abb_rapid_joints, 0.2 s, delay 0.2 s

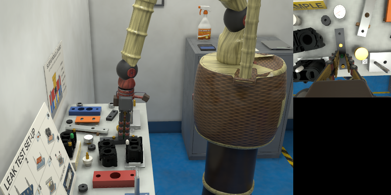R joints -43 30 42 92 -6 13 26, 416 348 894, 6 3 -100, 38 -93 0, 22. Torso joints 399. Camera -85 1485 1611, 30 -86 -41, -94 -33 0
MoveAbsJ [-42.6,29.5,41.7,91.9,-5.5,12.9,25.7], vmax, fine, tool0;
g_MoveTo 21.8;
Set_torso [398.8];

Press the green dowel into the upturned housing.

MoveAbsJ [-42.7,29.5,41.8,91.8,-6.2,12.8,26.7], vmax, fine, tool0;
g_MoveTo 0.0;
